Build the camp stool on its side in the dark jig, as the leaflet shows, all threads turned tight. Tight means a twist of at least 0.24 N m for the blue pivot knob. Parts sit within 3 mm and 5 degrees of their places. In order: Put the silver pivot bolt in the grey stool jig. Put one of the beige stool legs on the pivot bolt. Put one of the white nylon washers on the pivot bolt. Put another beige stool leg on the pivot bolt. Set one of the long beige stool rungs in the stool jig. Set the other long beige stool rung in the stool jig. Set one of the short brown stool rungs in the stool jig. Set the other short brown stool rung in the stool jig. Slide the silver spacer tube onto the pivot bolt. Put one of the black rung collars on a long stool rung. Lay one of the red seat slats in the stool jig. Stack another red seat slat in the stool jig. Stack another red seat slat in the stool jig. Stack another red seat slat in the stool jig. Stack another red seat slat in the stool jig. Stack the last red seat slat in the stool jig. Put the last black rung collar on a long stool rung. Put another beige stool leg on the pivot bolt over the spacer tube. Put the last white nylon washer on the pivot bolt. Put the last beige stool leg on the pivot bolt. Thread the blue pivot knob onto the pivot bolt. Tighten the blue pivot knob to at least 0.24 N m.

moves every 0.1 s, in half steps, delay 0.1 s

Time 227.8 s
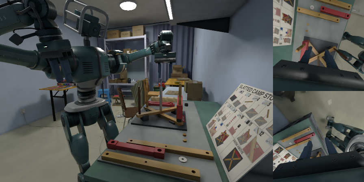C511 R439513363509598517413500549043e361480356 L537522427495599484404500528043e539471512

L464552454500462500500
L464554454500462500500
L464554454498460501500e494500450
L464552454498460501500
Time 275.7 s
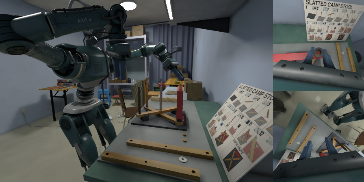C511 R484513383501598519448484584043e416479344 L563523430553577465446499416029e521473524

hold
hold
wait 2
L498506501
L498514499
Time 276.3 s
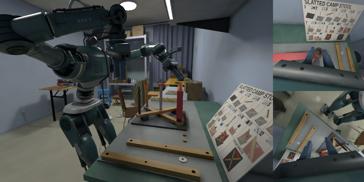C511 R484513383501598519448484584043e416479344 L563523429553577465446499416029e521473522

L498524499
L498530499e501506496
L498530499
L498522499
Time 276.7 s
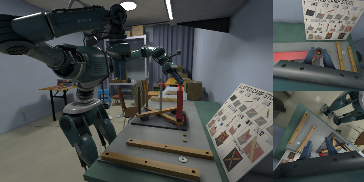C511 R484513383501598519448484584043e416479344 L562529429553577465446499416029e521475522

L500518500
L500514500
L500508500
hold
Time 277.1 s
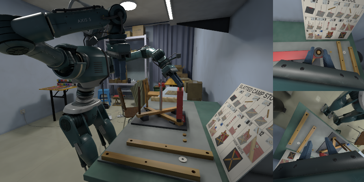C511 R484513383501598519448484584043e416479344 L562532429553577465446499416029e521476521

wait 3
L500504500
L500510500
L499516498
L499516498
